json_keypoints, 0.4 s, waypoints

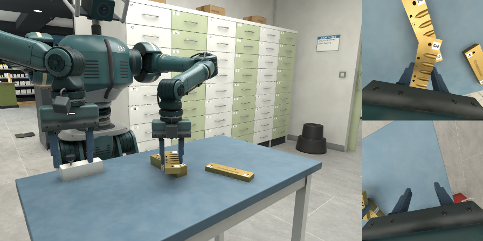R 498 -238 128, 0 0 -100, -16 -99 0, 58. L 485 40 62, 1 0 -100, 56 83 1, 42. Base. Camera 1056 -373 320, -77 61 -19, 62 79 0
{"right": {"points": [499.0, -237.9, 248.3, 504.6, -199.6, 128.3, 492.4, -276.4, 128.4]}, "left": {"points": [484.4, 39.5, 181.6, 502.6, 65.6, 61.8, 467.9, 14.4, 61.4]}, "base": [0.0, 0.0, 0.000]}

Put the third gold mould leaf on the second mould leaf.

{"right": {"points": [498.6, -238.1, 248.4, 504.3, -199.8, 128.4, 492.0, -276.7, 128.5]}, "left": {"points": [434.7, 32.4, 183.6, 437.6, 57.9, 63.8, 433.5, 8.3, 63.4]}, "base": [0.1, 0.2, 0.000]}
